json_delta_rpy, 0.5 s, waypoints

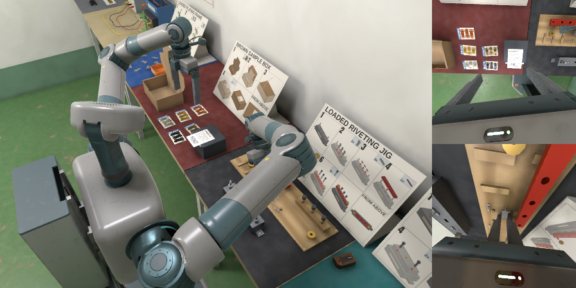R 574 3 843, -2 -57 -82, 100 -3 0, 16. L 424 411 1092, 0 0 -100, 16 -99 0, 128. Base. Camera 28 -600 1804, 33 66 -68, 87 -49 -4

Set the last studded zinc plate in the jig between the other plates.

{"right": {"position": {"x": -0.5, "y": 23.5, "z": 4.0}, "grip": 0.11}, "left": {"position": {"x": -0.1, "y": -0.1, "z": 0.1}}, "base": {"forward": 0.0, "left": 0.1, "turn_left": 0.0}}
